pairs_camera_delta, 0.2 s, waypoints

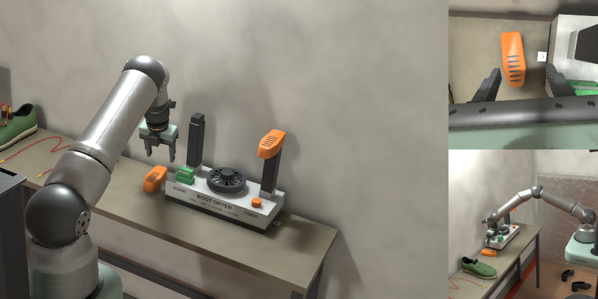R -200 17 1776, -1 72 69, 95 23 -23, 68. Base. Camera 975, 10 -88 -46

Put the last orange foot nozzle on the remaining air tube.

position x=-10 y=+10 z=+44 rotation rx=+0.4 ry=-0.6 rz=-0.7 | base forward=+0 left=+0 turn_left=+0.0
